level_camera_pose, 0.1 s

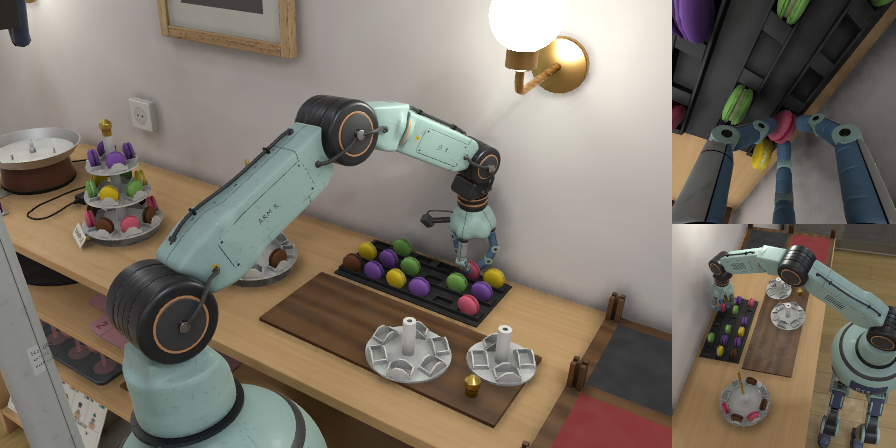R 273 761 1218, 8 99 12, 54 -14 83, 25, tips 0 -18 147, 21 12 147, -17 10 147. Base. Camera 1656, -1 48 88, 100 1 0
R568690554508599512554486583025t500500500i500500500m500500500 B500500500

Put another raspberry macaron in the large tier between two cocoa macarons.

R568690554508599512554486583010t500502499i493497498m505497497
